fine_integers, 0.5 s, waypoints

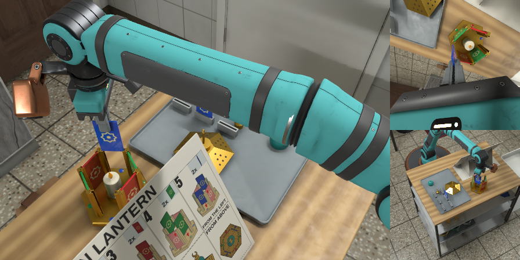R 785 368 1003, 1 1 -100, -80 59 0, 3. Base. Camera 259 492 1581, 54 -35 -77, -56 -83 -2
78474,36846,100336,-14113,27941,90,274,0,0,0

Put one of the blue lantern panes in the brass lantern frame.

78431,36805,96403,-14113,27938,91,0,-3,11,2
